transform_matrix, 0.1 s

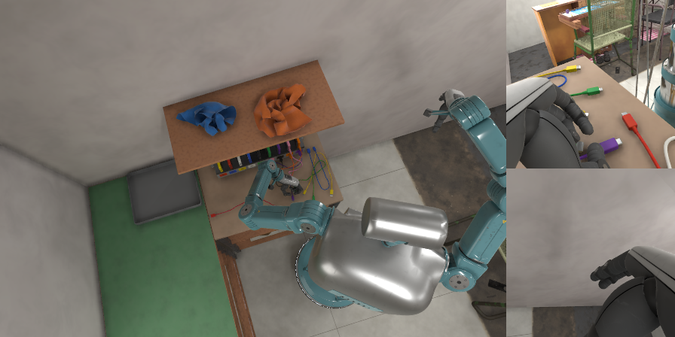R 472 -23 654, 0 0 -100, 100 0 0, 96, tips 15 -12 123, 21 106 124, 4 106 125. L 208 365 19, -44 -25 -86, -53 85 2, 5, tips 18 -32 107, 18 -62 108, 6 -43 74. Base. Camera -202 248 1653, 27 21 -94, 39 -92 -9
right matrix: -0.001 1.000 -0.003 0.472 1.000 0.001 -0.002 -0.023 -0.002 -0.003 -1.000 0.654; gripper: 0.096; thumb: 0.015 -0.012 0.123; index: 0.021 0.106 0.124; middle: 0.004 0.106 0.125
left matrix: -0.730 -0.525 -0.436 0.208 -0.463 0.851 -0.249 0.365 0.502 0.020 -0.865 0.019; gripper: 0.005; thumb: 0.018 -0.032 0.107; index: 0.018 -0.062 0.108; middle: 0.006 -0.043 0.074
base: 0.000 0.000 0.000

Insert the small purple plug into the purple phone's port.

left matrix: -0.730 -0.536 -0.425 0.198 -0.465 0.844 -0.266 0.361 0.501 0.004 -0.865 0.003; middle: 0.006 -0.043 0.075
